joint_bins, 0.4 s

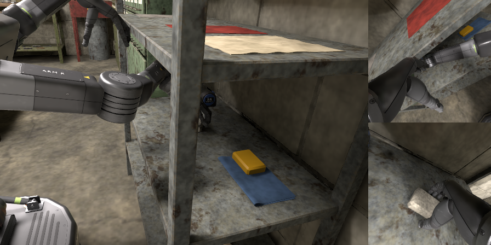R joints 99 -5 -85 60 30 -88 91, 710 44 623, 11 -5 -99, 89 -43 12, 76, tips 15 1 125, 22 92 125, 4 92 125, -13 93 121, -27 91 108. L joints 149 35 -82 129 94 -96 94, 430 79 898, 0 0 -100, -100 0 0, 96, tips 15 12 123, 21 -106 124, 4 -106 125, -13 -107 122, -28 -104 102. Torso joints 59. Camera 409 -724 1023, 29 85 -44, 95 -31 4

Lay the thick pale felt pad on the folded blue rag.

128 128 126 128 129 129 128 203 128 128 128 128 128 128 128 128 128 128 128 128 128 128 128 128 128 128 128 128 128 128 255 128 128 128 128 128 128 128 128 128 128 128 128 128 128 128 128
